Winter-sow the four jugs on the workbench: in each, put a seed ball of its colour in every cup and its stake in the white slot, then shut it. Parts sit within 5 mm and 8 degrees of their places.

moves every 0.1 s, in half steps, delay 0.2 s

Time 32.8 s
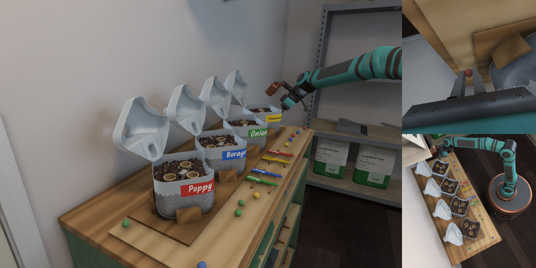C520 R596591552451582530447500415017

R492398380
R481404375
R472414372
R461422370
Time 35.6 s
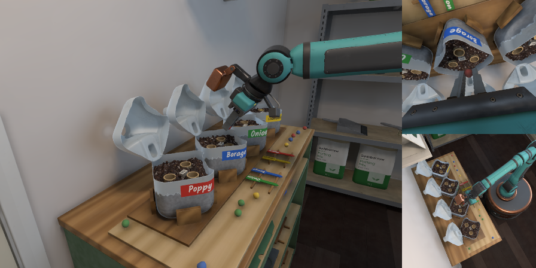C520 R516561426452582531447501415017

R391532395
R392532393
R398532392
R404530393
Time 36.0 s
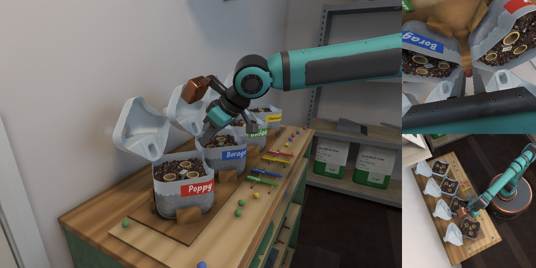C520 R499567410452582531447501415017

R419526403
R435524415
R457522436
R476520455
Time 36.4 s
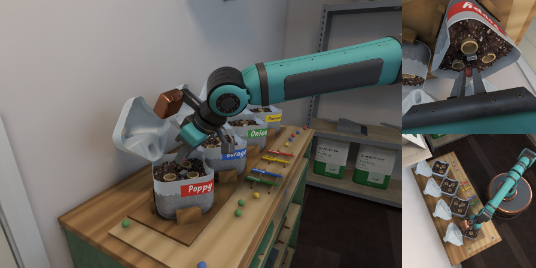C520 R483572393452582531447501415017

R490514475
hold
hold
hold
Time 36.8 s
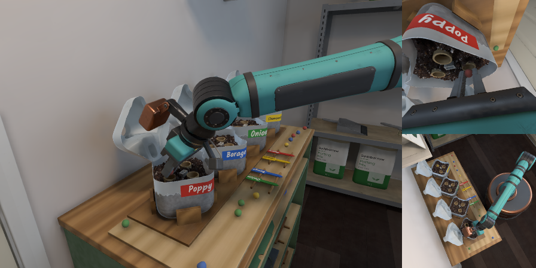C520 R477575385451582531447501415017

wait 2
R504498500
R505498503
hold
R505496503
hold
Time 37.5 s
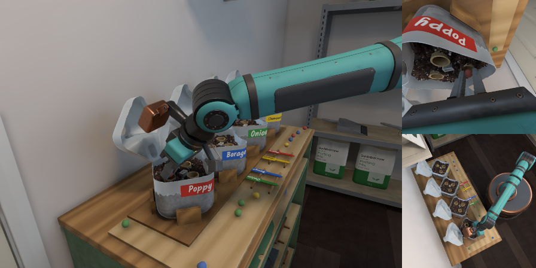C520 R477576384451582530447500415017

hold
hold
R503498499500500500512
hold
hold
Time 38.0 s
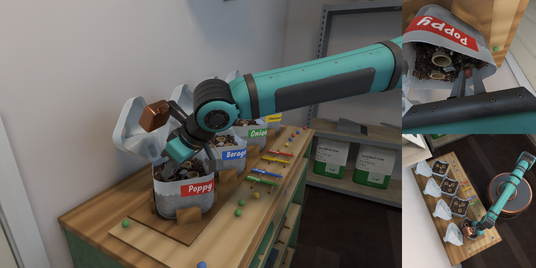C520 R477576385451582530447500415017

hold
R503496499
R506484494
R510470485
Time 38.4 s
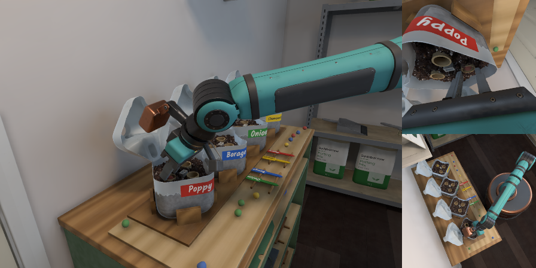C520 R477576385451582530447500415029

R519458465
R530452444
R540458421
R546468406
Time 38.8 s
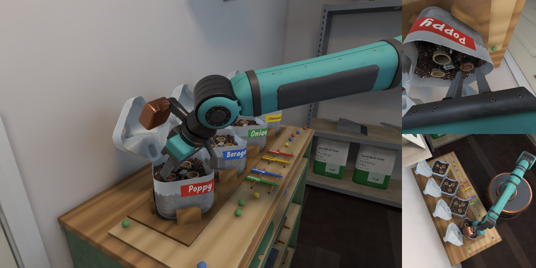C520 R478573383451582530447500415029

R549492399
R550516397
R551542395
R552560398
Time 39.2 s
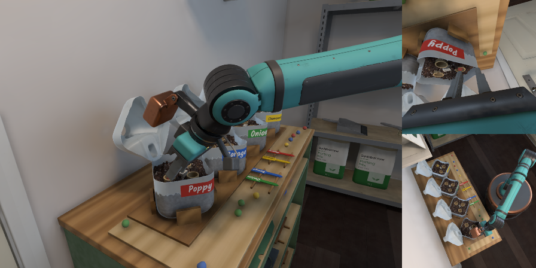C520 R484568370451582531447500415029

R551576400
R550582404
R545580413
R539574423
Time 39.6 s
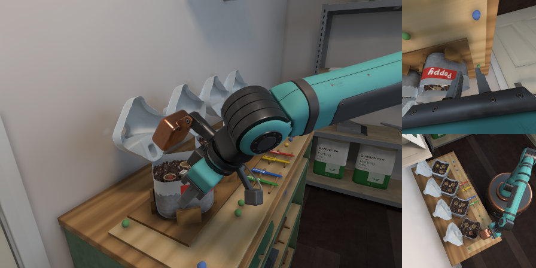C520 R492576354451582531447501415029

R530566441
R521558459
R513540475
hold
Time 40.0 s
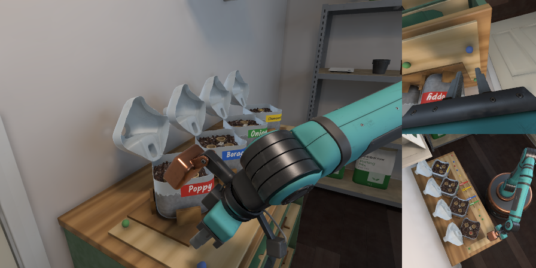C520 R497589342451582531447501415029

hold
hold
hold
R499510502
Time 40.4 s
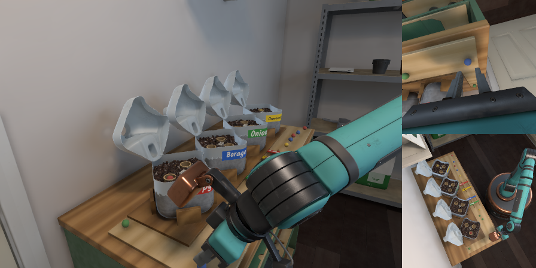C520 R499594338451582531447500415029

R496524502
R494538506
R492542505
R494536506
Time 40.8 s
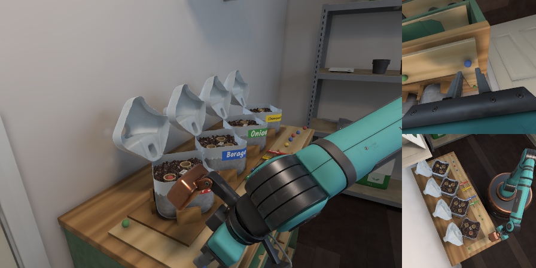C520 R498596339451582530447500415029

R495526504
hold
R502506501
hold
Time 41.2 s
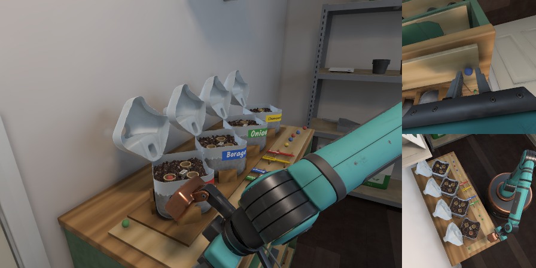C520 R497602339451582530447500415029

R503498499500502500497
hold
R503498499500500500497
R502498501
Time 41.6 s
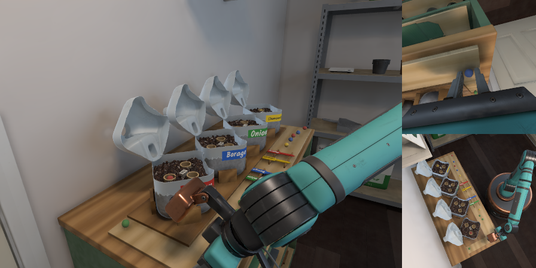C520 R497603340452582531447500415026

R502498501499500502497
hold
R503496499500500500497
R503496499500500500500
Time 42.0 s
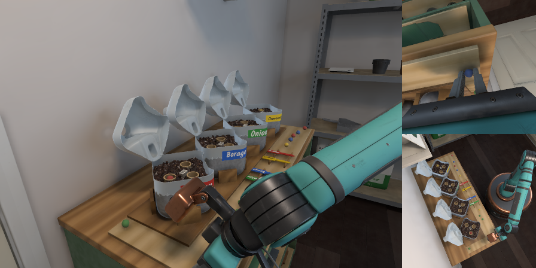C520 R497603340451582530447500415020

R503496499500500500497
hold
R503494502
R508482510
R515466521
R527448543
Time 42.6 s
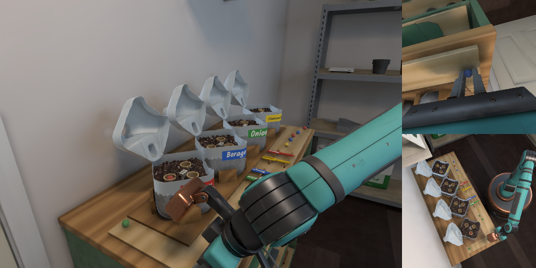C520 R497603340451582530447500415017

R538434564
R548424586
R552416603
R553414615
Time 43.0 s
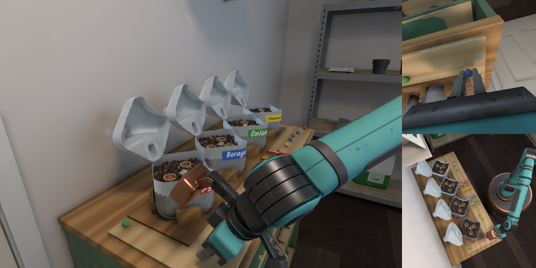C520 R500597345451582530447500415017

R552414622
R548416627
R544420631
R538426636
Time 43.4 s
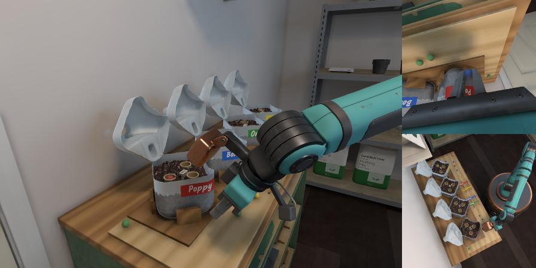C520 R507584362451582530447500415017

R533434640
R524446647
R516456652
R507470655
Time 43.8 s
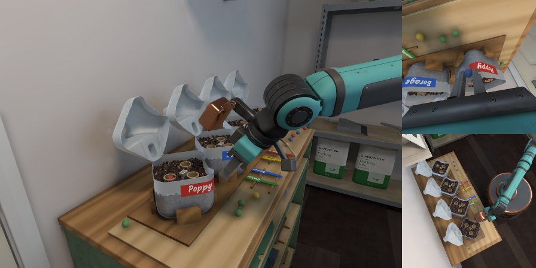C520 R513573382451582530447499415017

R503482658
R501496658
R499506657
R498514654
